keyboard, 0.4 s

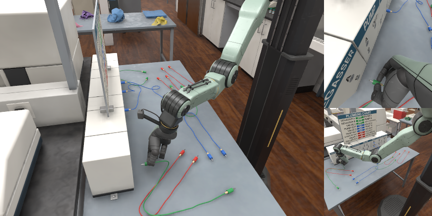R -41 628 521, -24 77 -59, -9 58 81, 0, tips 23 42 128, 25 67 131, 8 54 76, -13 52 67. Base. Camera 680, 0 58 81, 100 0 0

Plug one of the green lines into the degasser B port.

> a7 r1 s2 thumb 0 -2 0 index 0 1 1
